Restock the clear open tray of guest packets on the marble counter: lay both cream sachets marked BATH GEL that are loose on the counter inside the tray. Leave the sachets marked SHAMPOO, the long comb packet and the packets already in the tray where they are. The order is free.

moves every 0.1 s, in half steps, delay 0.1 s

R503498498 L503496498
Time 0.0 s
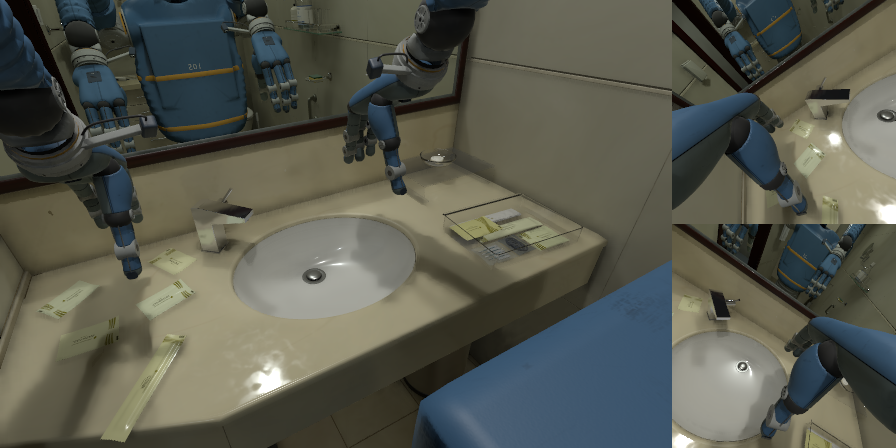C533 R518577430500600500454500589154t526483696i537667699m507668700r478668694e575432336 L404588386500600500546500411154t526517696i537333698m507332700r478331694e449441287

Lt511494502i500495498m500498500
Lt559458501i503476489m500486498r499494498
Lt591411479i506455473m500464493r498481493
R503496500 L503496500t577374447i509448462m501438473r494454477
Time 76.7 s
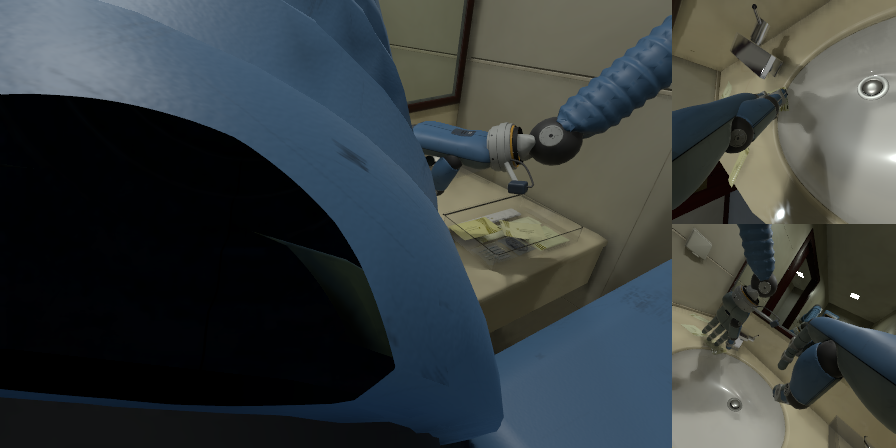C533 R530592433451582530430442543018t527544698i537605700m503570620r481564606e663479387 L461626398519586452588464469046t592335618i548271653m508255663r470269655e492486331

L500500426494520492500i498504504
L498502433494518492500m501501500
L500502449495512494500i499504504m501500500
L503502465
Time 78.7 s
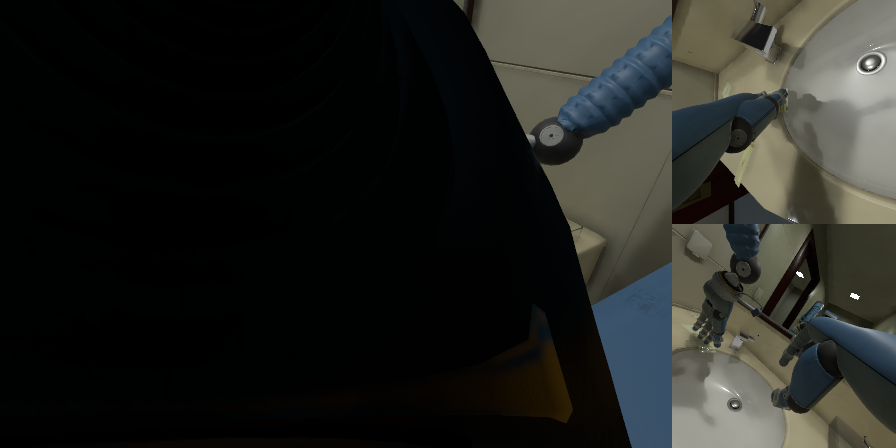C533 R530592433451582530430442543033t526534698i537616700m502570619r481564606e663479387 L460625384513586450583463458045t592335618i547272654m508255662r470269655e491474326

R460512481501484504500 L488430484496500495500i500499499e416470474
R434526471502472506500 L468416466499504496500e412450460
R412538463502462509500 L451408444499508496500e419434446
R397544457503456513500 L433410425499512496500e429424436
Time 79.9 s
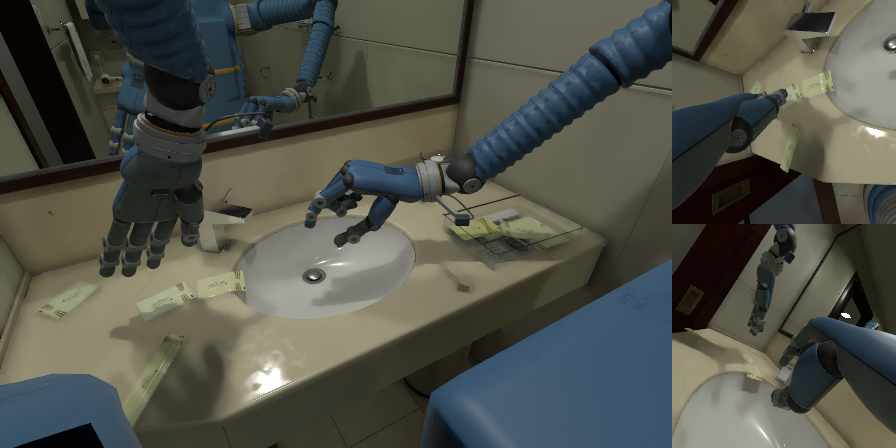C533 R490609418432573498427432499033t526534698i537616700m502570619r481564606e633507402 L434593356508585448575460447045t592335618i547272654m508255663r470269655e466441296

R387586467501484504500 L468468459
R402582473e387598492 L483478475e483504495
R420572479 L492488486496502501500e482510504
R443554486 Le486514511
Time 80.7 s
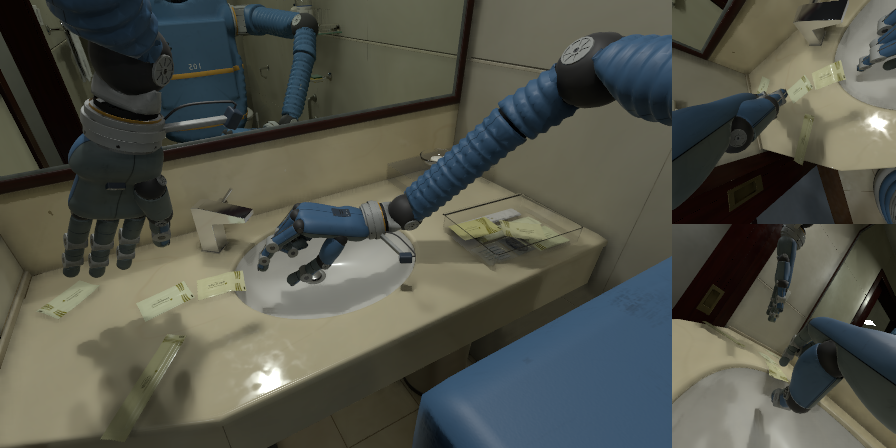C533 R464630411430571488430429490033t526534698i537616700m502570619r481564606e602528401 L427587349506584447572459444045t592335618i547272654m508255663r470269655e463436288

hold
hold
hold
R500498497
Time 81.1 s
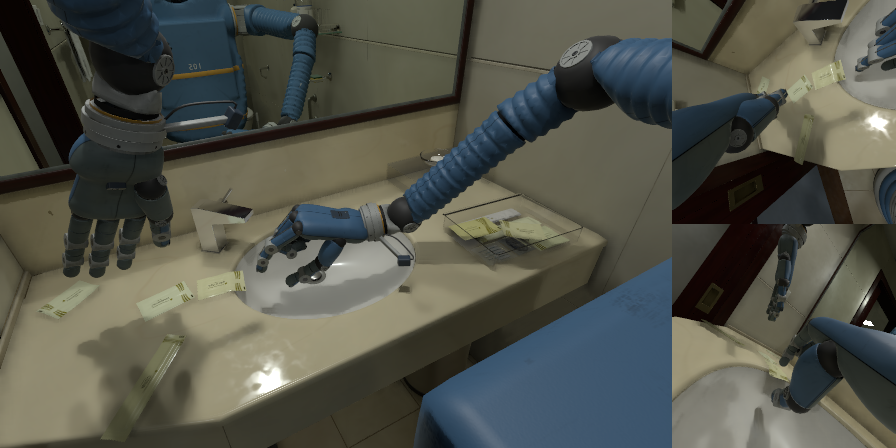C533 R464630411430570489430429490033t526534698i537616700m502570619r481564606e602528401 L427587349506584447572459444045t592335618i547272654m508255663r470269655e462436288

hold
R502498499
R503498498
hold
R503498498
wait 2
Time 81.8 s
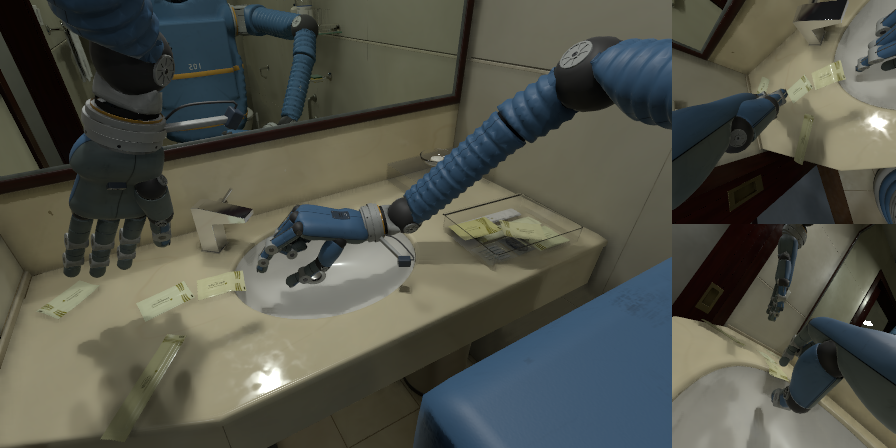C533 R464630411430570489430429490033t526534698i537616700m502570619r481564606e602529401 L427587349506584447572459444045t592335618i547272654m508255663r470269655e462436289

R479506496
R457514493
R427524489
R409530488
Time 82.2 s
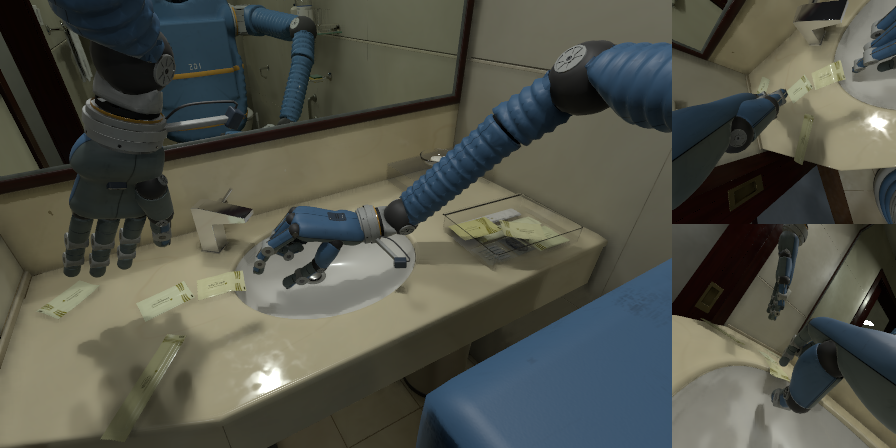C533 R461632411430570489430429490033t526534698i537616700m502570619r481564606e600530401 L427587349506584447572459444045t592335618i547272654m508255663r470269655e463436288

R396526485e405564463
R395520483
R402508483
R418500483
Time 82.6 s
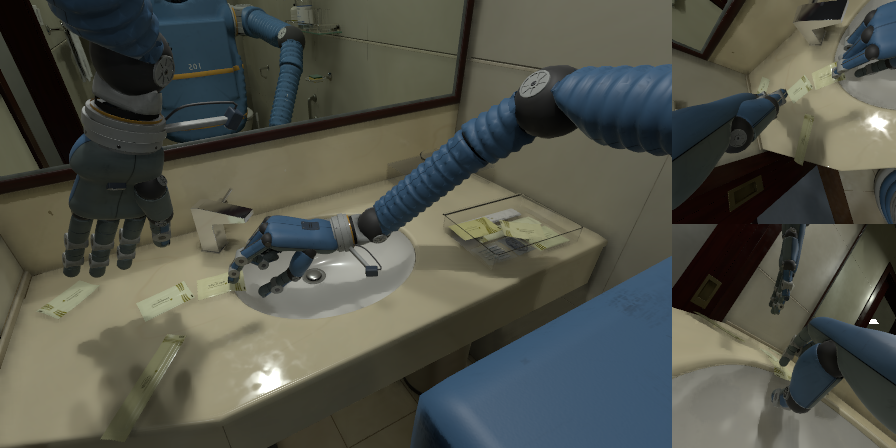C533 R445637409430571487430429489033t526534698i537616700m502570619r481564606e586537396 L427587349506584447572459444045t592335618i547272654m508255663r470269655e463436289

R437494488
R457494491
R476496496
hold
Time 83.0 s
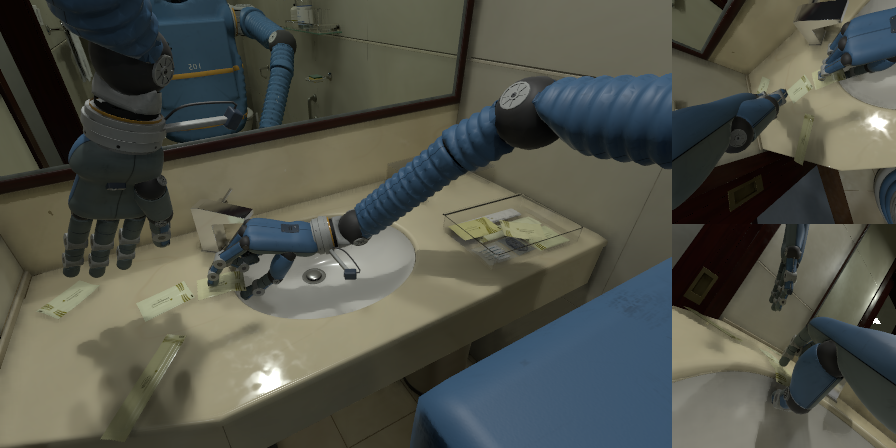C533 R436637408431571489430430489036t525531698i537616700m502570619r481564606e577540392 L427587349506584447572459444045t592335618i547272654m508255663r470269655e463436288

Rt502504500
R494498492t502505500 L502498499
Rt502506500
Rt502507500
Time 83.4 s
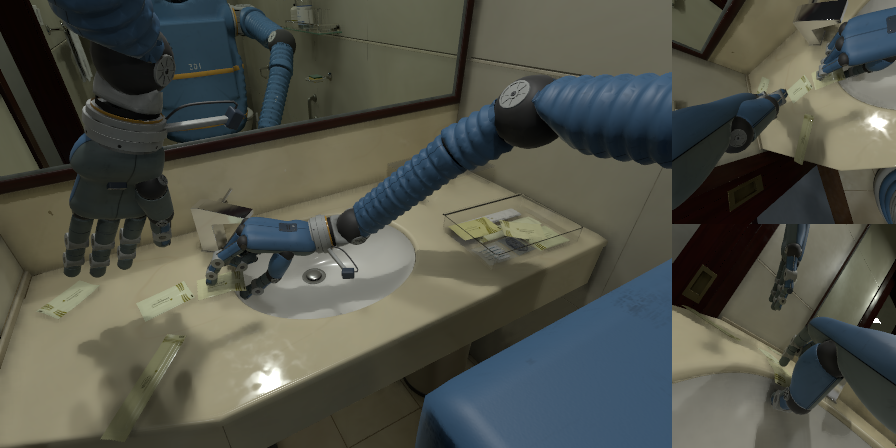C533 R435636408431572489429430489037t525530698i537616700m502570619r481564606e577540392 L427587349506584446572459444045t592335618i547272654m508255663r470269655e463436289

Rt503508500
R494500492t503509499 L502496499
hold
Rt504510499
Rt502511499i498502500
R493494491t501509500
R494492492
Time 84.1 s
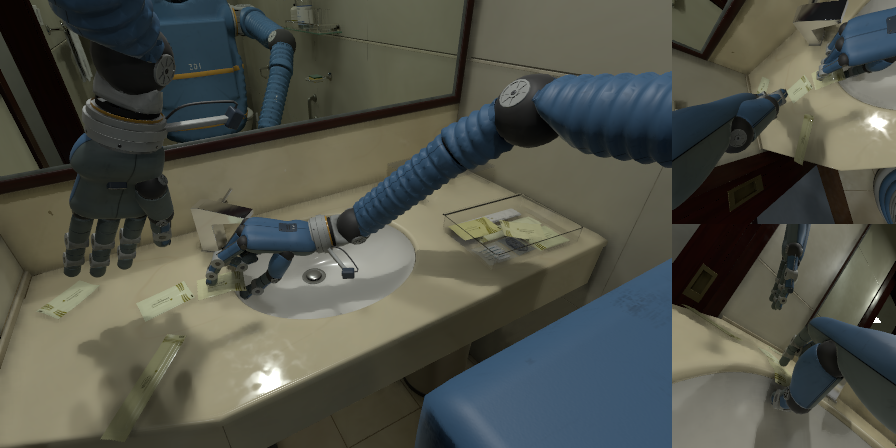C533 R435637408431572490429431489037t525531698i536618700m502570619r481564606e577539392 L427587349506584447572459444045t592335618i547272654m508255663r470269655e463436289

R497488492i498501500
R502488496t502511499
R506484498i498505500
R510484500t503511499i499505500
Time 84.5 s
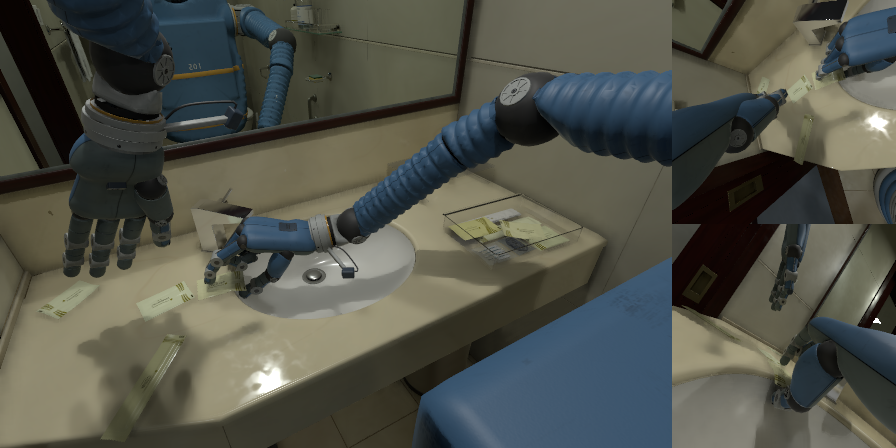C533 R435636408431572490429430489036t524533699i536620700m502570619r481564606e577539392 L427587349506584447572459444045t592335618i547272654m508255663r470269655e463436288

R514484502t502510499i499504499
R518486504i497504499m502500500
R519488505t501506500i496504500m503500500 L502498499
R519490505t500504500i496503500m504500500
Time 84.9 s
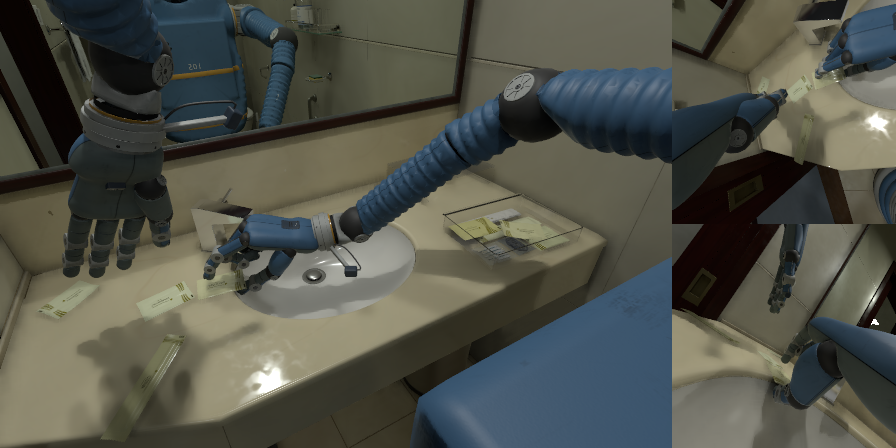C533 R437634408430571489430429490030t526543698i534628699m503569619r481564606e579538393 L427587349506584447572459444045t592335618i547272654m508255663r470269655e463436288

R515494503t500504500i497501500m503501500
R511496501t500504500i497501500m503501500 L502496499
hold
Rt500503500
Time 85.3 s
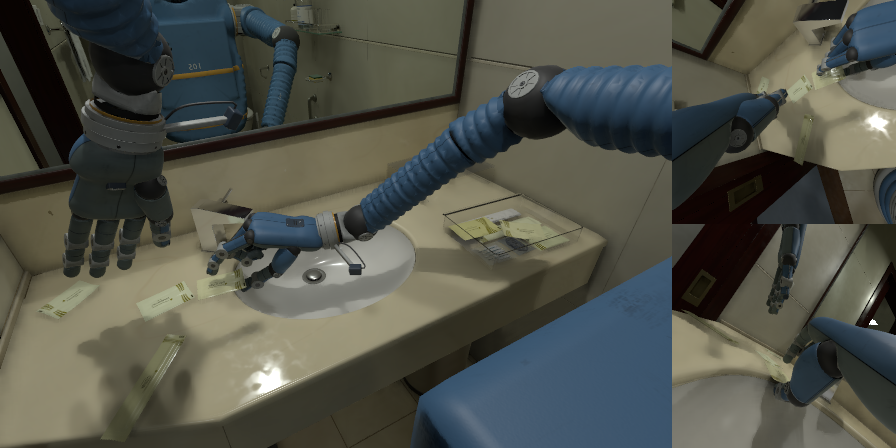C533 R439633409430570489430429490026t526548698i529630700m508570619r481564606e581537394 L427587349506584447572459444045t592335618i547272654m508255663r470269655e462436289

Rt500503500i499500500m501500500
R503496498t500503500i499500500 L503496498
Ri499500500m501500500e496516495
Rt500503500i499500500
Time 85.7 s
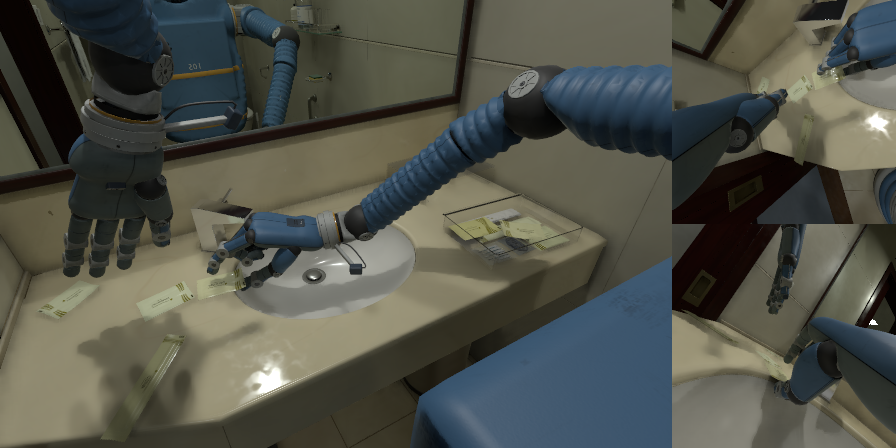C533 R439634409430570489430429490023t527552698i528631700m509570619r481564606e581537394 L427587349506584447572459444045t592335618i547272654m508255663r470269655e463436288

hold
Rt500503500i499500500m501500500
hold
Rt500502500
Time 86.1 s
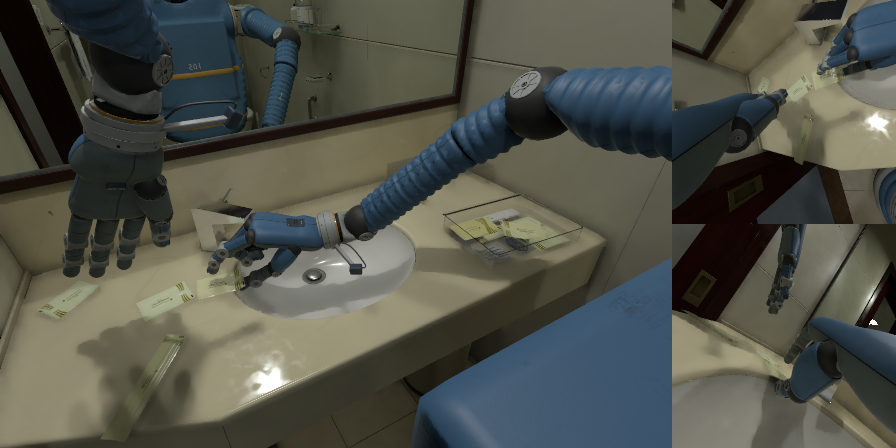C533 R439633409430571489430429490020t527555698i527631700m510570619r481564606e582537394 L427587349506584447572459444045t592335618i547272654m508255663r470269655e463436288

Rt500502500
Rt500502500
R504494499t500502500
Rt500502500
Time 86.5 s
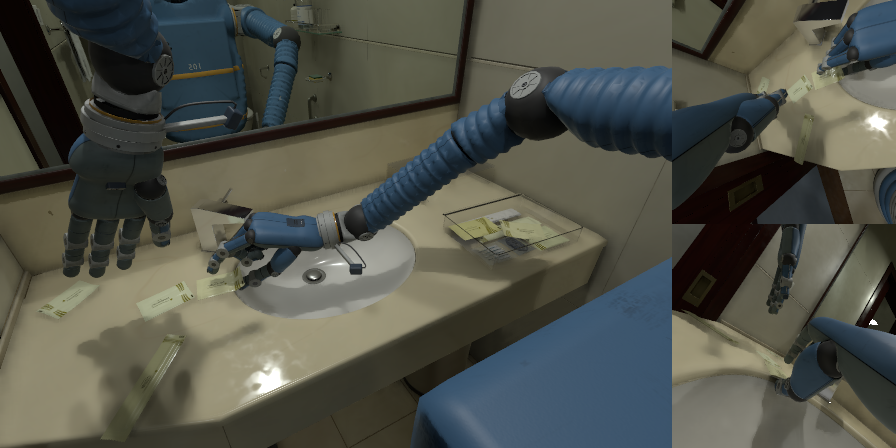C533 R439633409430570489430429490018t527557698i527631700m510570619r481564606e582537394 L427587349506584447572459444045t592335618i547272654m508255663r470269655e463436288

Rt500502500
Rt499502500
Rt499502500
Rt500503500
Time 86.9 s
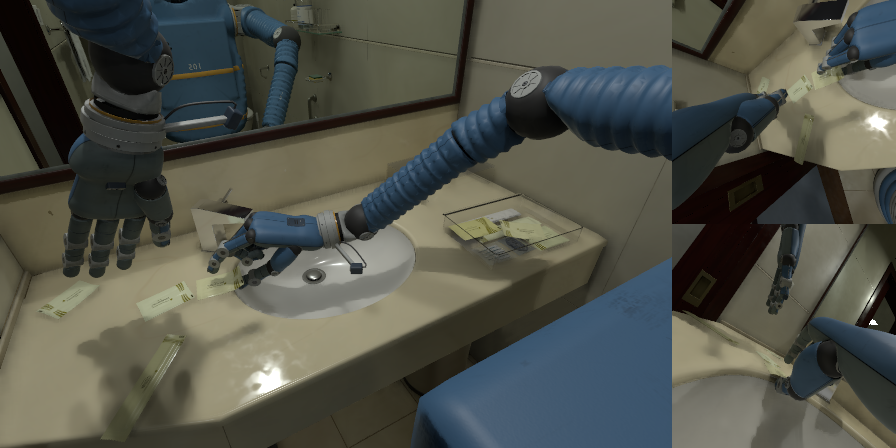C533 R439633409430570489430429490015t527559698i527631700m510570619r481564606e582537395 L427587349506584447572459444045t592335618i547272654m508255663r470269655e463436288

Rt500503500
Rt500503500
Rt500503500
Rt500503500
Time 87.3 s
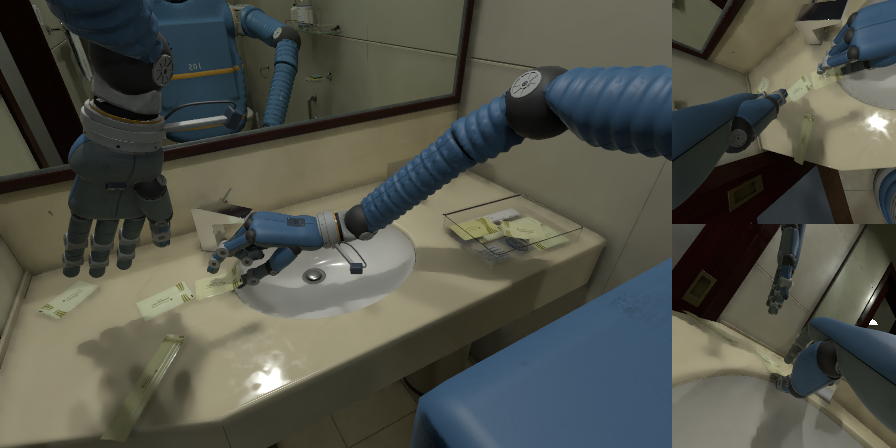C533 R439633409430570489430429490012t527563698i527631700m510570619r481564606e582537395 L427587349506584447572459444045t592335618i547272654m508255663r470269655e463436288

Rt500503500
Rt500503500
Rt500503500
Rt500503500
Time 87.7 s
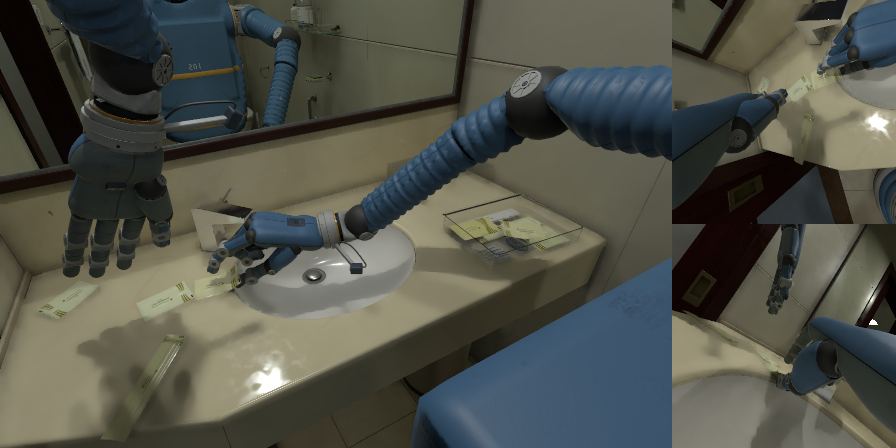C533 R439633409430570489430429490008t527566698i527631700m510570619r481564606e582537395 L427587349506584447572459444045t592335618i547272654m508255663r470269655e463436288

Rt500499499i500499500
R503492498t500504498i500493500m500500499r500500499
R503480498t500505498m500500496r500501496
R504464499i501494500m500499495r500500495
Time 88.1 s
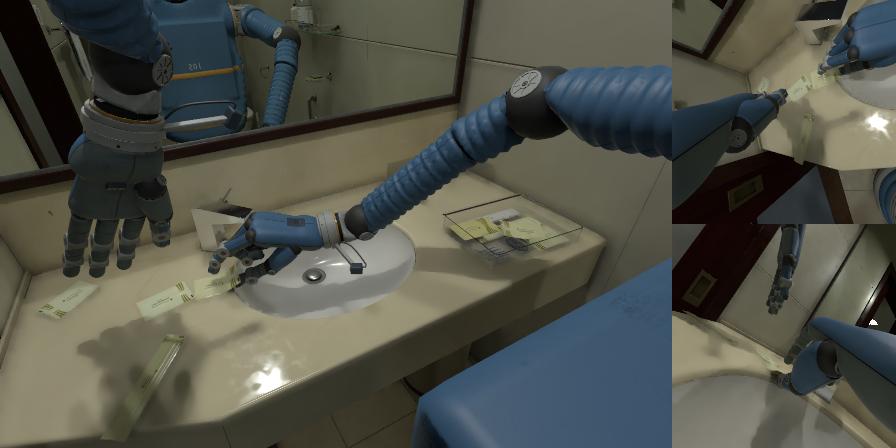C533 R439633409430570489430429490004t527569697i527627700m510570619r481564606e582537395 L427587349506584447572459444045t592335618i547272654m508255663r470269655e463436288

R504442499t499495501i500498500m500500502r500500502
R510420500t499497501i499495500
R516400500i499496500
R528388503t500500501i500495500e534418514
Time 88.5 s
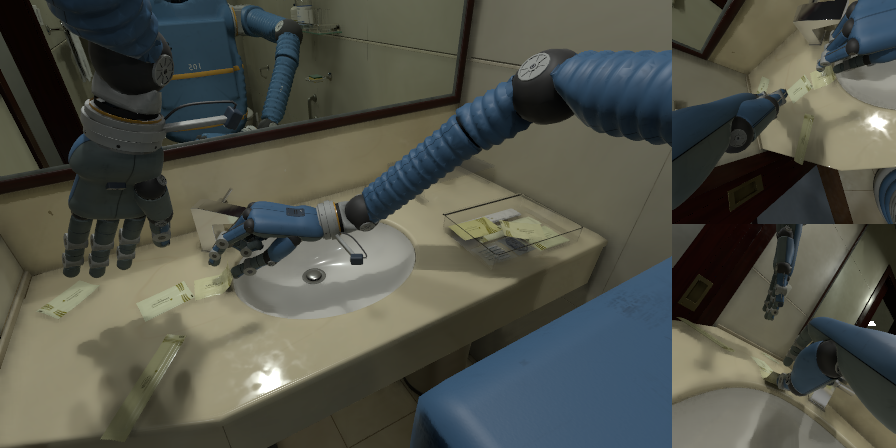C533 R440625409430570490430429490002t526568697i526621700m510570619r481565606e584531396 L427587349506584446572459444045t592335618i547272654m508255663r470269655e463436288

R545386505t500501500i500495500e548414516
R555394508t500502500i500495500e552424515
R557410508i500495500
R549432507t500497500i500495500
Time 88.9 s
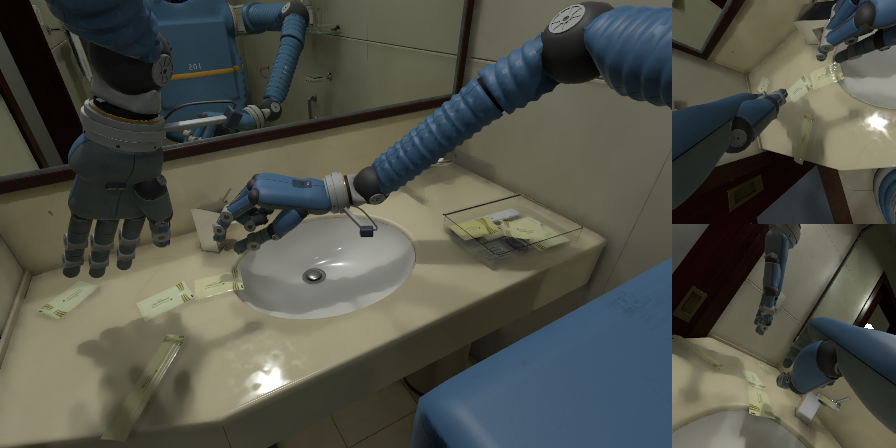C533 R446608410430571491430429490000t526569698i527617700m511570619r481565607e592517399 L427587349506584446572459444045t592335618i547272654m508255663r470269655e462436288

R532460502i501495500
Ri501495500
Ri500495500
Ri500495500
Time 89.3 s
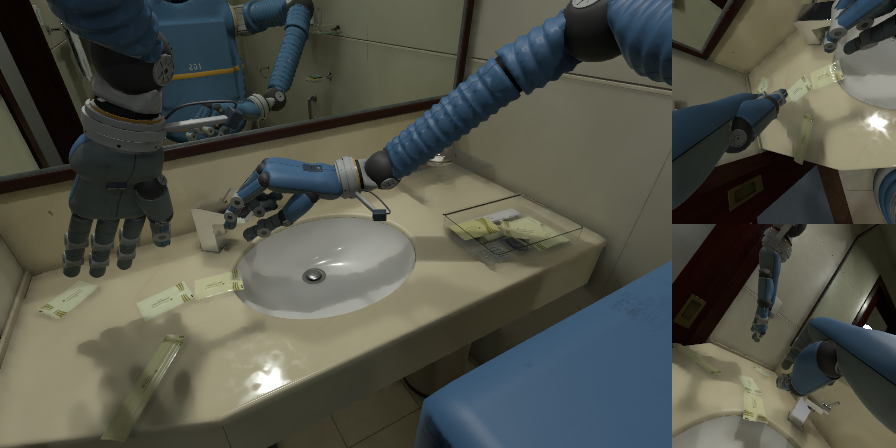C533 R451602411430570490430429490000t526566698i528611700m511570619r481565607e599510400 L427587349506584446572459444045t592335618i547272654m508255663r470269655e462437288

Ri500495500
Ri500495500
Ri500495500
Ri500495500
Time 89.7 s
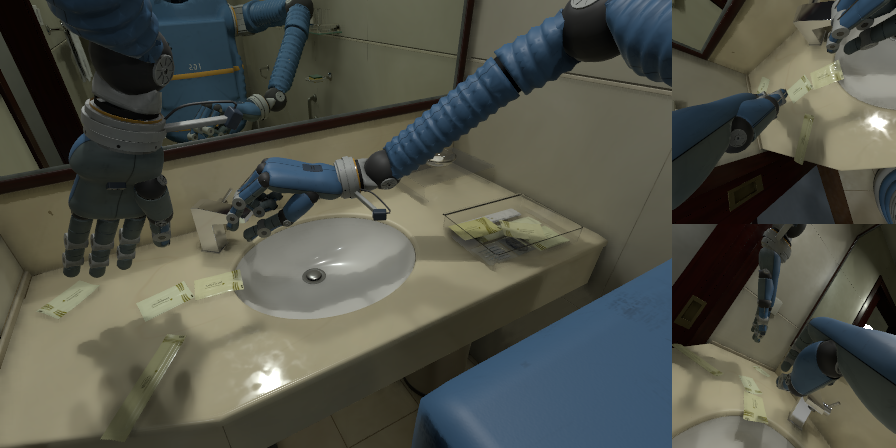C533 R451602411430570489430429490000t526566698i528605700m511570619r481565607e598510400 L427587349506584447572459444045t592335618i547272654m508255663r470269655e463436288

Rt500498500i501495500
Ri501495500
Rt500498500i501495500
Rt500498500i500495500
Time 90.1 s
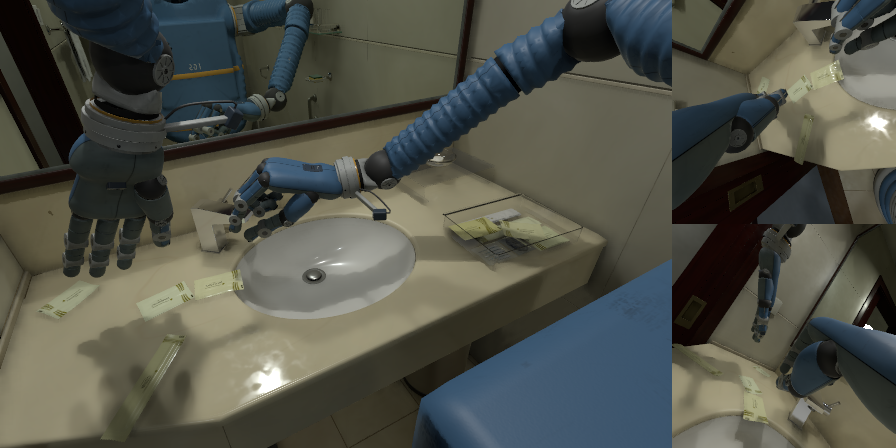C533 R451602411430570489430429490000t526564698i529599700m511570619r481565607e598510400 L427587349506584447572459444045t592335618i547272654m508255663r470269655e463436288

Ri500495500
Rt500498500i500495500
Ri501495500
Ri501495500
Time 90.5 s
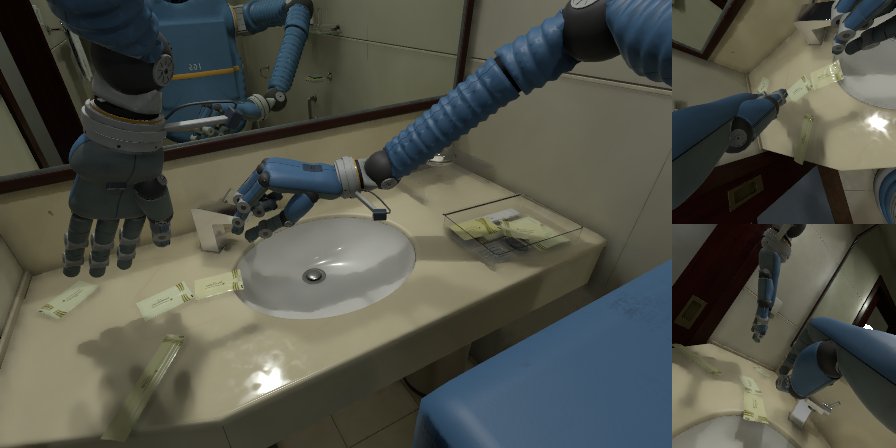C533 R451602411430570489430429490000t526562698i529593700m511570620r481565607e598510400 L427587349506584447572459444045t592335618i547272654m508255663r470269655e463436288

R502502499t500491500i499505500
R503520498t500483500i498514499
R503542498t500477500i497522499
R503570495t500482500i498518500
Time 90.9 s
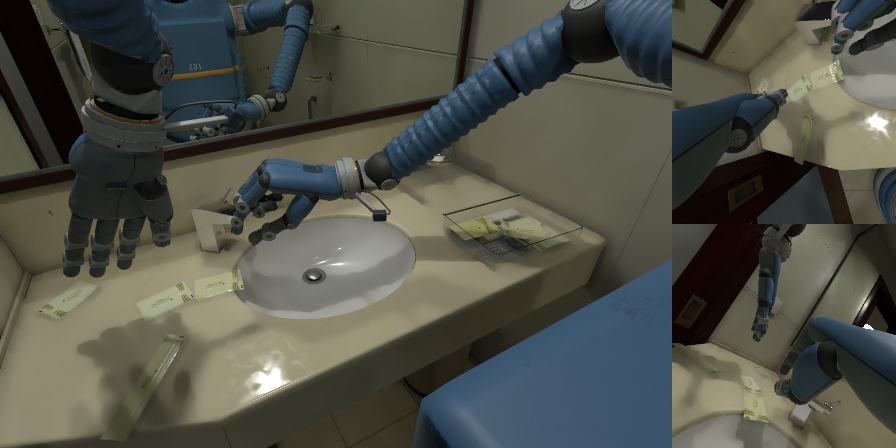C533 R451603411430571489430429490009t526550698i529600700m510570620r481565607e598510400 L427587349506584447572459444045t592335618i547272654m508255663r470269655e463436288

R502588496e472580497
R502600493e468592495 Le491512512
R499604493e463598491
R495604494e460596485
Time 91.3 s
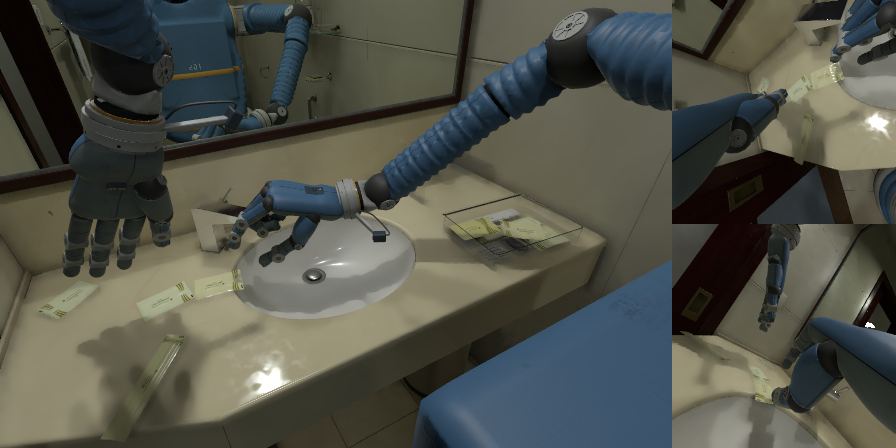C533 R451617411430571489430429490030t526536698i527614700m511570620r481565607e595519400 L427587349506584447572459444045t592335618i547272654m508255663r470269655e463436288

R484598492e454598480
R461584490
R442562487
R430534486
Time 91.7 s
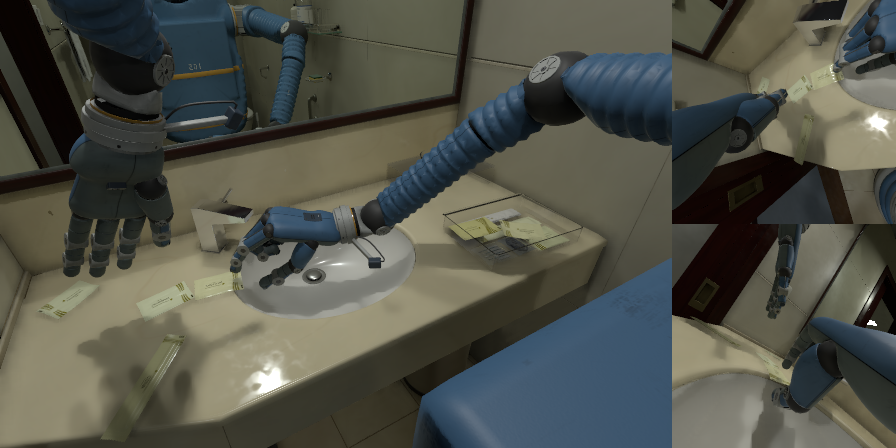C533 R447632410430570488431429490030t526536698i527614700m511570620r481565607e589533398 L427587349506584447572459444045t592335618i547272654m508255663r470269655e463436288

R435514485
R447500488
R464492493
R481492495
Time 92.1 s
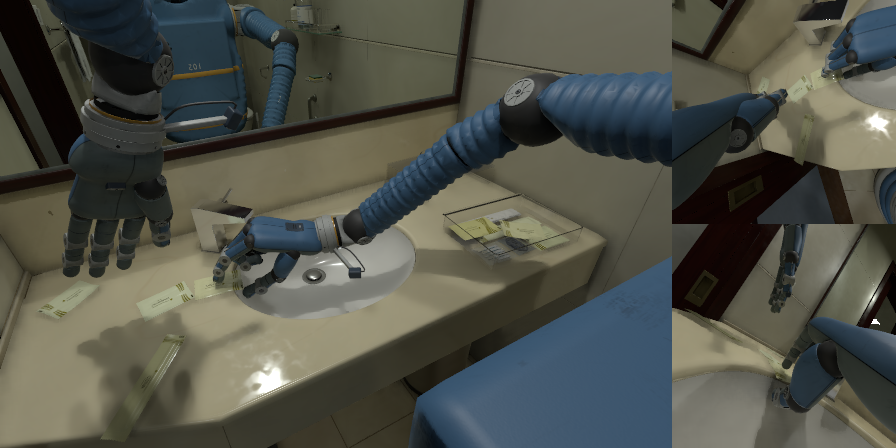C533 R437636408430570488430429490030t526536698i527614700m511570620r481565607e579539393 L427587349506584447572459444045t592335618i547272654m508255663r470269655e463436288

hold
hold
hold
R508492501
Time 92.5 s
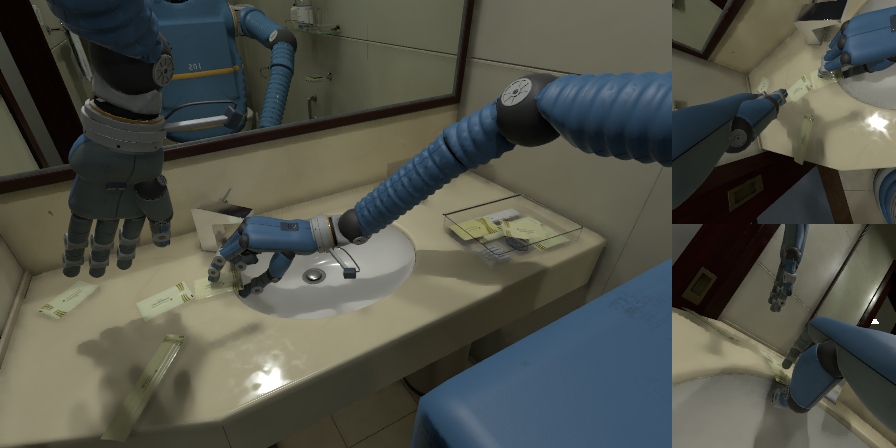C533 R436635408430571489430429490031t526535698i527614700m511570620r481565607e578539393 L427587349506584447572459444045t592335618i547272654m508255663r470269655e463436288

R515490503t501502500
R515490503
R512492503
hold
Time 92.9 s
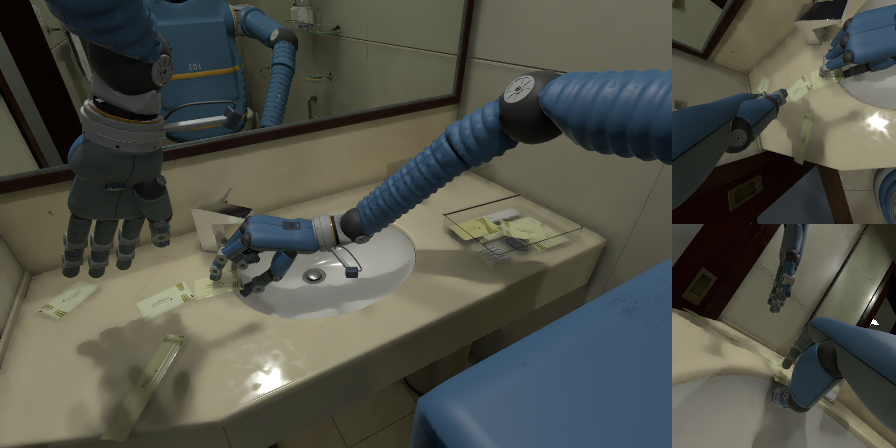C533 R437635408430571489430429490030t526536698i527614700m511570620r481565607e579538393 L427587348506584447572459444045t592335618i547272654m508255663r470269655e463436288

hold
Rt500499500
hold
hold
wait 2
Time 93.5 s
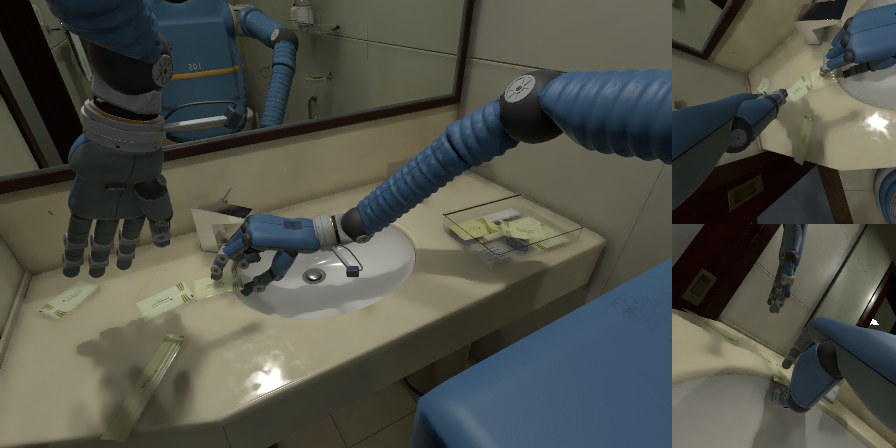C533 R437635409430570489430429490030t526536698i527614700m511570620r481565607e579538393 L427587349506584447572459444045t592335618i547272654m508255663r470269655e463436288

Rt500504500i500496500
Rt500505500i500495500
Ri500495500
R503494498t500504500i500494500
Rt500503500i501494500
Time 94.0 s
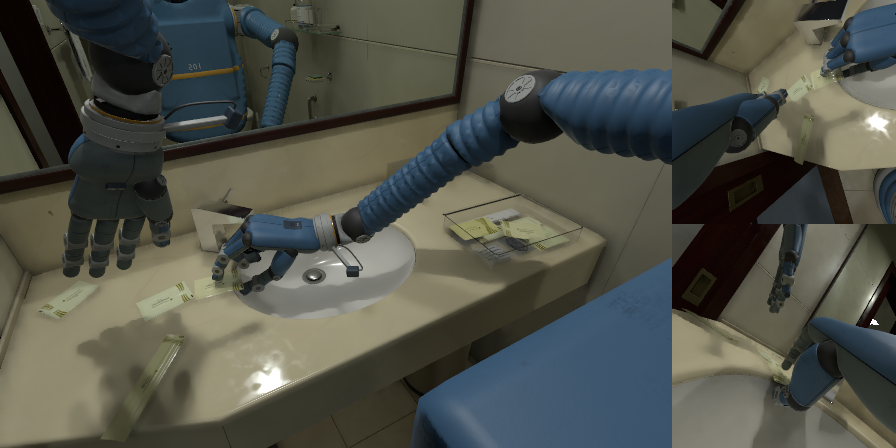C533 R437635409430570489430429490024t527540698i528610700m511570619r481565607e579538393 L427587349506584447572459444045t592335618i547272654m508255663r470269655e463436288

Rt500503500i501494500
Rt500503500i501494500
Rt500504500i500495500
Rt500504500i500494500
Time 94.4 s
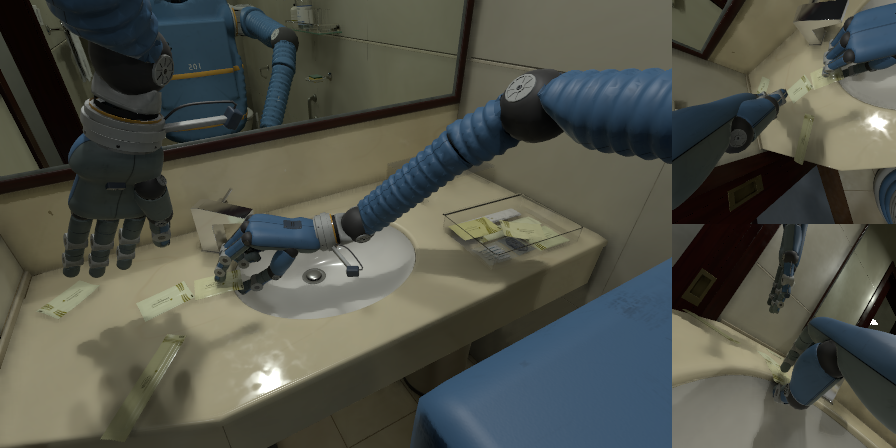C533 R437634408430570489430429490017t527543698i529602700m511570619r481565607e579538394 L427587349506584447572459444045t592335618i547272654m508255663r470269655e463436288

Rt499504500i500494500
Rt499504500i500494500
Rt500504500i501494500
Rt500504500i501494500
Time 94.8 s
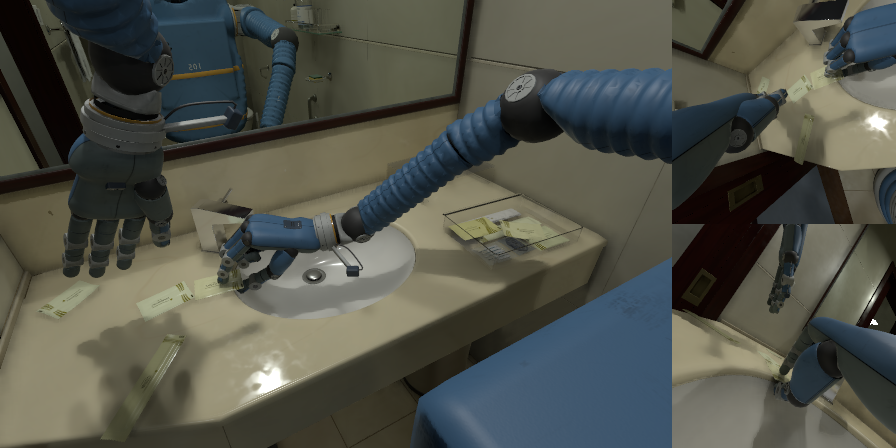C533 R437634408430570489430429490008t526548698i529595700m511570620r481565607e579538394 L427587349506584447572459444045t592335618i547272654m508255663r470269655e463436288

Rt500504500i501494500
Rt500504500i501494500
Rt500505500i501493499
Rt500505500i501492499
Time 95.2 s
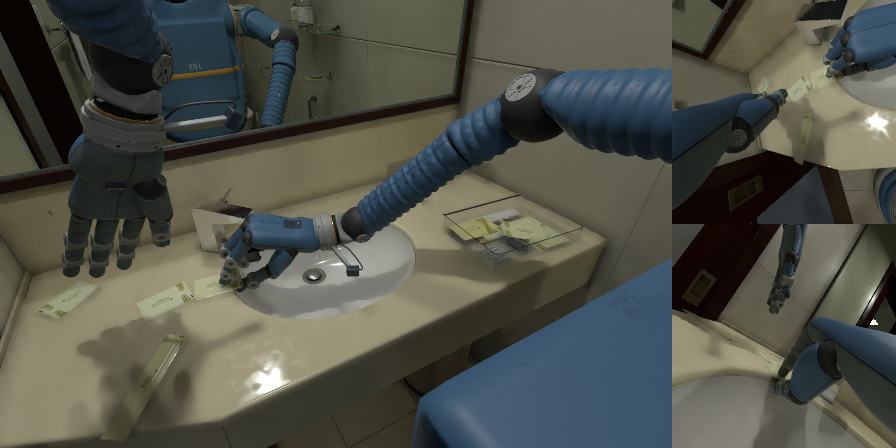C533 R437634408430570489430429490001t526553698i530590701m510570620r481565607e579538394 L427587349506584447572459444045t592335618i547272654m508255663r470269655e463436288

Rt500506500i500497499
R502502499t500507500
R502502499t500508499
Rt500509499
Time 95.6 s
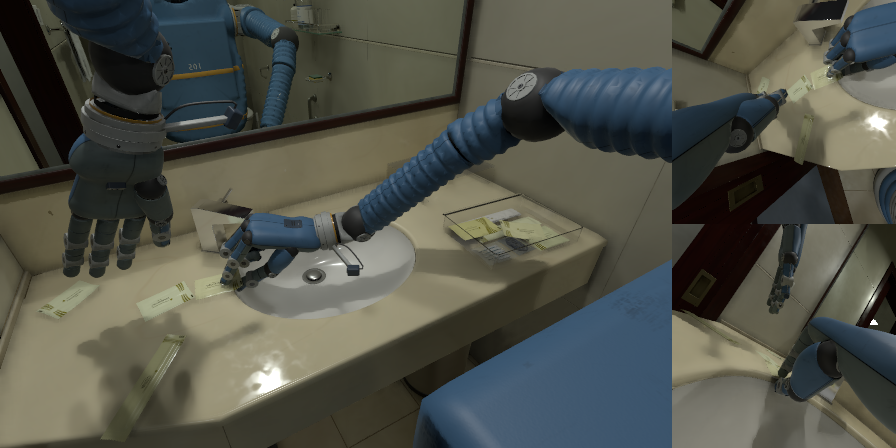C533 R438634409430570489430429490000t526556699i530589701m510570620r481565607e580538394 L427587349506584447572459444045t592335618i547272654m508255663r470269655e463436288

Rt500509499
Rt500509499
Rt500510498
Rt500507498i501495499
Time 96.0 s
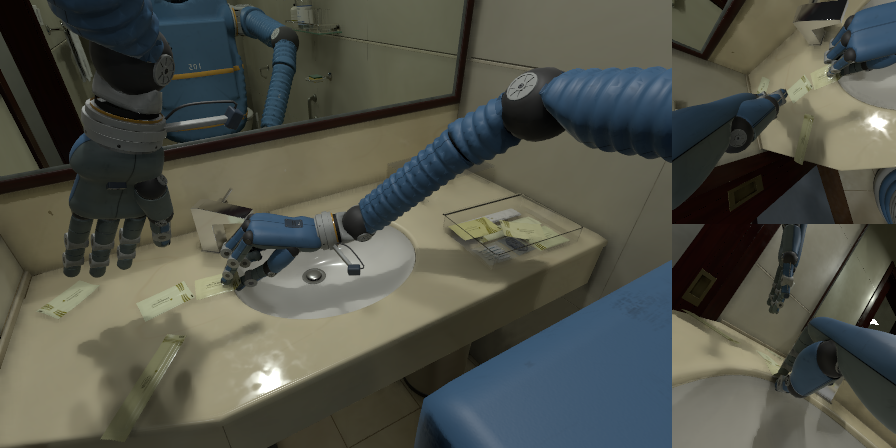C533 R438634409430571489430429490000t526559700i530589701m510570620r481565607e580537394 L427587349506584447572459444045t592335618i547272654m508255663r470269655e463436288

Rt501512496i502489497m500500498r500500498
Rt501512496i502488496m500499495r500500495
Rt501511497i501490497m500499495
Rm500500495r500501496
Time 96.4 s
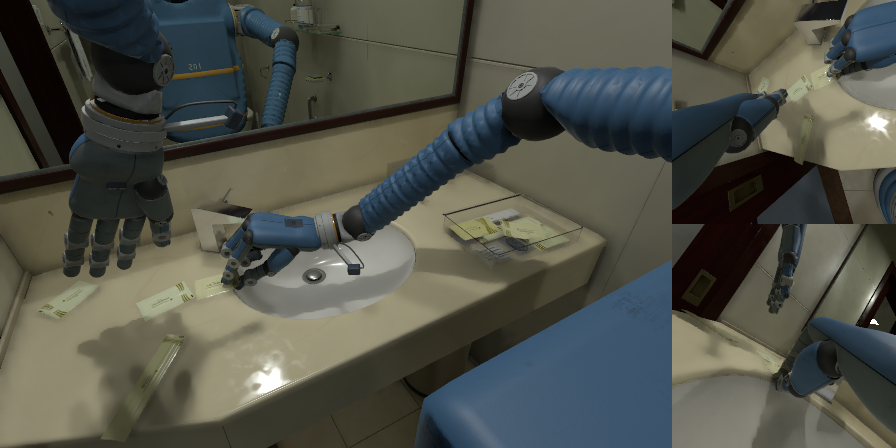C533 R438634409430571489430429490000t526560699i530588701m510570617r481565604e580537394 L427587349506584447572459444045t592335618i547272654m508255663r470269655e463436288

R499500496
hold
R499498496r500500499
R500496497
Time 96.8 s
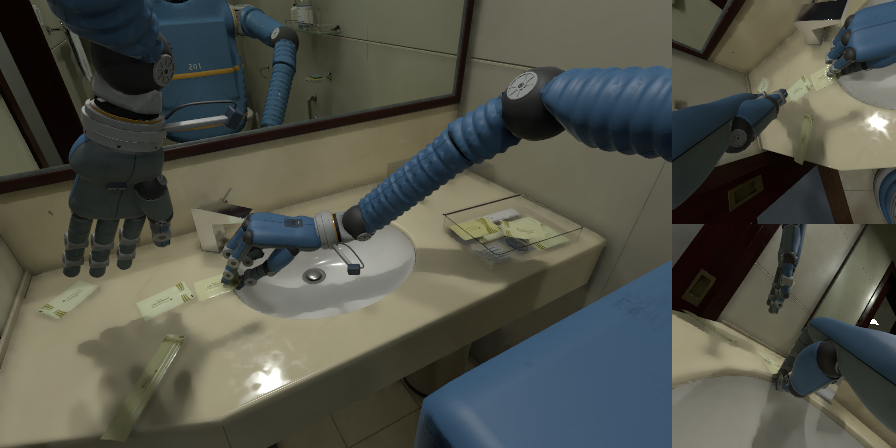C533 R438634409430571489430429490000t526560699i530588701m511570612r481566600e580537394 L427587349506584447572459444045t592335618i547272654m508255663r470269655e463436288

hold
R503494498
hold
R504494499
